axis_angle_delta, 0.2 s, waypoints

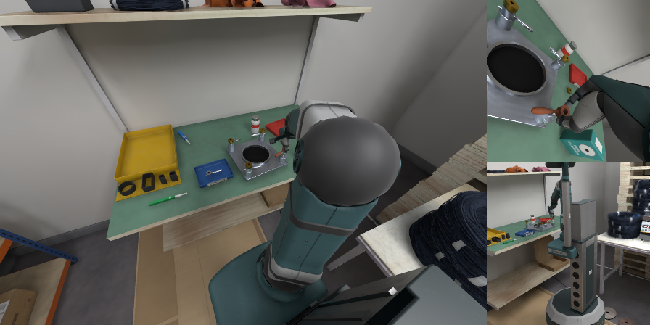R 439 -277 110, -7 -19 -98, 93 -36 0, 10, tips 15 28 124, 16 62 125, 6 44 65. Base. Head -26 46. Camera 13 138 593, 63 -30 -72, -43 -90 0

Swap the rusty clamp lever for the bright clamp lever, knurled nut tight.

position: 2.2 -1.6 1.8; gripper: 0.0; thumb: 0.1 1.6 -0.4; index: 0.2 -1.6 -0.6; middle: 0.0 0.0 -0.3
base: 0.0 0.0 0.0
